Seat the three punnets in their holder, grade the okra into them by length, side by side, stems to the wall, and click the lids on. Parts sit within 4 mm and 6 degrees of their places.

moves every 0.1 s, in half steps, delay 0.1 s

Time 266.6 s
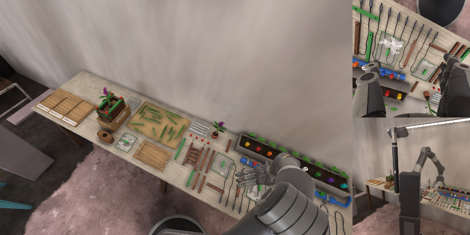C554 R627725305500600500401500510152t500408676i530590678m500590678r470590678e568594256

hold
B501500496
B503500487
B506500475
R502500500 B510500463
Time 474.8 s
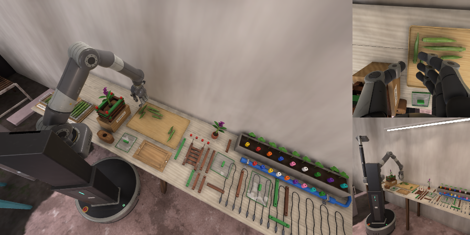C554 R447752464495600502590506457029t500473676i530525678m500525679r470525679e408612408

R596514422498500496500
R598516420
R598516420498498498500
R600514422498498496500e552522462
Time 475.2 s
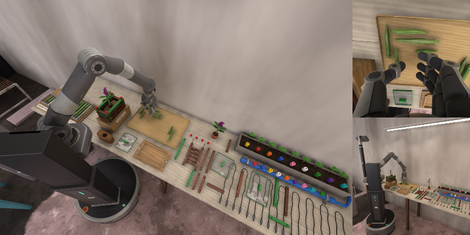C554 R469756447497600502590504457029t500473676i530525678m500525679r470525679e419616402

R598514422
R596514422
R596516422500500496500
R586520430
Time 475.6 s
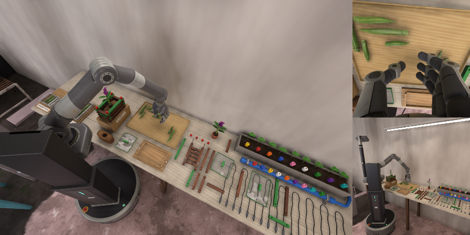C554 R489758432498600501591502458029t500473676i530525678m500525679r470525679e429621395

R572522440498500496500
R546528464
R518532486
R502520498
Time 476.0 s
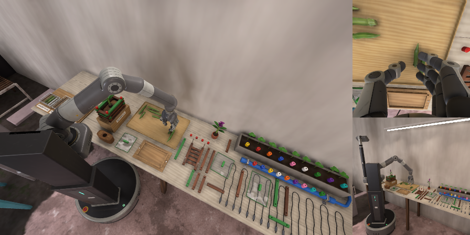C554 R505765419500600500591500458029t500473676i530525678m500525679r470525679e438630390

R500506500
hold
hold
R498520502500502500500
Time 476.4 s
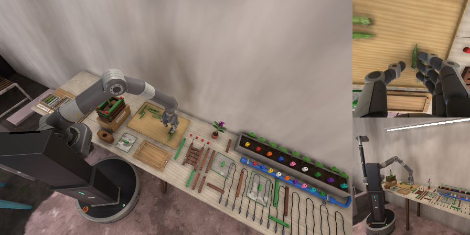C554 R505766419500600500591500458029t500473676i530525678m500525679r470525679e438631390

R498540504
R500538502500502500500
R498522502
R484508508
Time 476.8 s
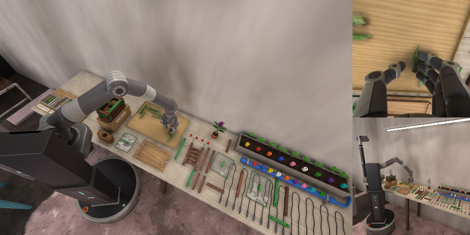C554 R505773419500600500590500457029t500473676i530525678m500525679r470525679e440635392

R472502514
R468500516
R470500514
R488496506
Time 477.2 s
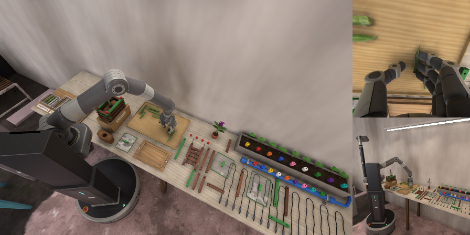C554 R500774422500600500590500457029t500473676i530525678m500525679r470525679e438633394

R508492496m500500499r500499499
R518500488
R518510490
R512516496r500501500
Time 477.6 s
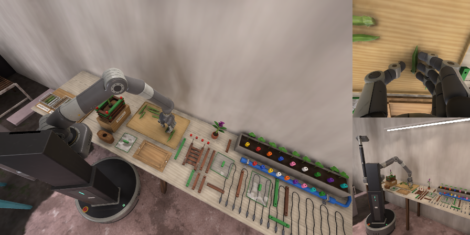C554 R500773421500600500590500457029t500473676i530525678m500525678r470524678e438633393

R504518498
R500512500
hold
R500500500
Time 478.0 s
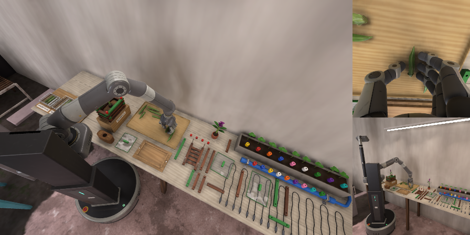C554 R502777421500600500590500457029t500473676i530525678m500525678r470525678e439636393

Rt500505500i500495500m500497501r500497501
Rm500496500r500496500
Rt500505500i500494500m500495500r500495500
Rt500505500i500494500m500494500r500495500
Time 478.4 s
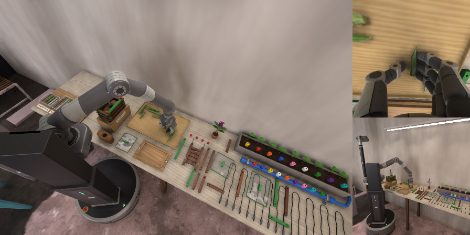C554 R502777421500600500590500457024t500476676i530522678m500523678r470523678e439636393

Rt500505500i500494500m500495500r500495500
Rt500505500i500494500m500495500r500495500
Rt500505500i500494500m500495500r500495500
Rt500505500i500494500m500495500r500495500
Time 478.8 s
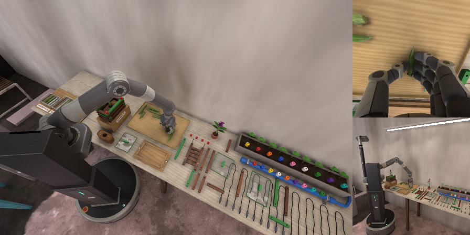C554 R502777421500600500590500457012t500481676i530514679m500516678r470517678e439636393

Rt500501500i500499500m500495500r500499500
Rt500503498i500498499m500499499r500499499
Rt500507497i500497498m500498498r500497498
Rt500508497i500496498
